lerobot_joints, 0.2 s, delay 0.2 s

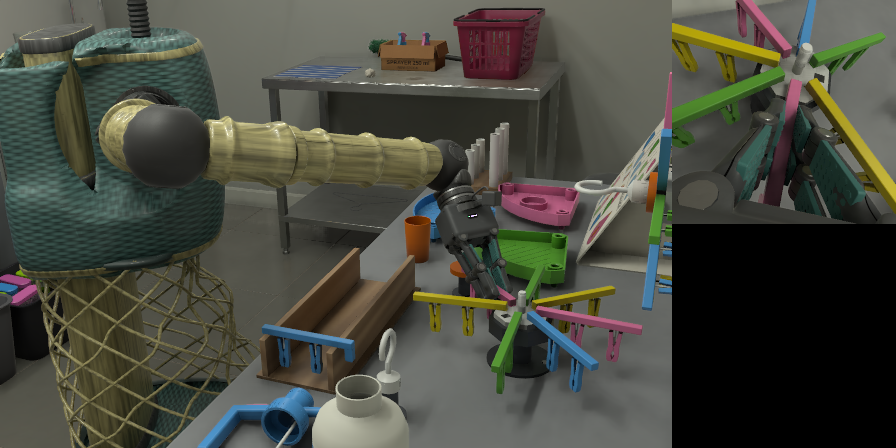R joints 129 71 41 112 52 90 111, 698 -626 79, 25 -68 -69, -94 -35 0, 10. Torso joints 535. Camera 467 -1692 615, -1 93 -36, 100 -1 -5
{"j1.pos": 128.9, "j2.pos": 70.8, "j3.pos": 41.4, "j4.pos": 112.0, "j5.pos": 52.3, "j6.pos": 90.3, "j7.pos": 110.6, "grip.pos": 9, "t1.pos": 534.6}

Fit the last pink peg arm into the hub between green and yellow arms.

{"j1.pos": 128.8, "j2.pos": 70.7, "j3.pos": 41.4, "j4.pos": 111.9, "j5.pos": 52.3, "j6.pos": 90.2, "j7.pos": 110.7, "grip.pos": 19, "t1.pos": 534.6}
